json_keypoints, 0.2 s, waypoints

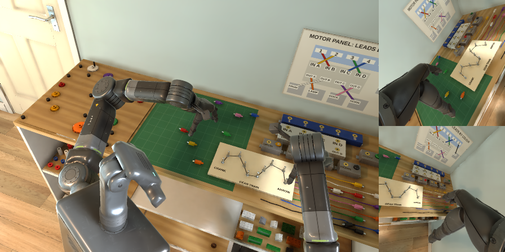R 565 -217 324, 0 0 -100, 100 0 0, 96, tips 15 -12 123, 21 106 124, 4 106 125, -13 107 122, -28 104 102. L 509 145 261, 0 0 -100, -100 0 0, 96, tips 15 12 123, 23 -106 124, 6 -106 125, -10 -40 66, -21 -39 60. Base. Camera -67 -378 1058, 48 50 -72, 75 -67 4
{"right": {"points": [564.9, -216.8, 444.1, 506.6, -216.6, 324.2, 622.6, -216.7, 323.9], "thumb": [14.9, -12.0, 123.1], "index": [21.1, 105.6, 124.2], "middle": [3.9, 106.3, 125.3], "ring": [-12.6, 106.7, 121.6], "little": [-28.1, 104.3, 102.2]}, "left": {"points": [509.2, 145.0, 381.3, 450.8, 145.0, 261.5, 566.8, 145.1, 261.1], "thumb": [15.1, 12.3, 123.0], "index": [23.2, -105.5, 124.3], "middle": [5.9, -106.2, 125.3], "ring": [-9.7, -40.2, 66.3], "little": [-21.5, -39.2, 59.7]}, "base": [0.0, 0.0, 0.000]}

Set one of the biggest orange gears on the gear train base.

{"right": {"points": [564.9, -216.8, 444.0, 506.6, -216.7, 324.2, 622.6, -216.8, 323.9]}, "left": {"points": [510.9, 159.7, 379.2, 456.9, 159.2, 259.4, 564.0, 160.3, 259.0], "thumb": [15.1, 3.3, 124.0], "index": [23.2, -93.5, 125.3], "middle": [5.9, -97.2, 125.3], "ring": [-9.7, -40.3, 66.1], "little": [-21.3, -39.2, 59.7]}, "base": [0.1, 0.3, 0.000]}
